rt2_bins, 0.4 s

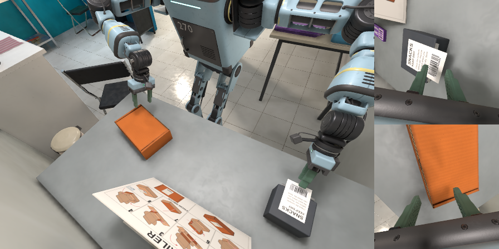R 480 -7 137, 31 -2 -95, 95 -4 31, 66. L 348 695 105, 53 10 -84, -83 -15 -54, 34. Base. Camera 699 587 700, -37 -47 -80, -69 72 -11

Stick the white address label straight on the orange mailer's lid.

0 128 128 128 128 128 128 103 135 132 116 128 128 126 176 128 128 128
